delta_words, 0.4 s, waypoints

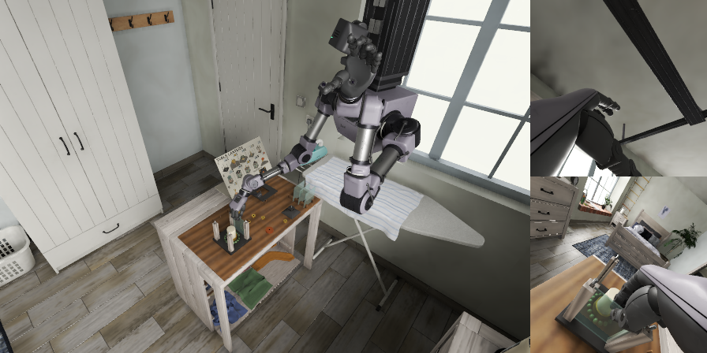R -144 1179 1155, -5 100 -8, -63 -10 -77, 0, tips 15 40 123, 21 52 125, 5 52 124, -12 43 56, -28 40 50. L 168 195 658, -55 -25 -79, -40 91 -1, 96, tips 15 12 123, 26 -105 124, 5 -106 125, -16 -106 122, -40 -102 103. Base. Camera 1322, 0 61 79, 100 0 0

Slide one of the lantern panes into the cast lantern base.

R down 4 tipaway 0t502515494i499490495m500493496r500500500l500500500 L right 0 B500500500
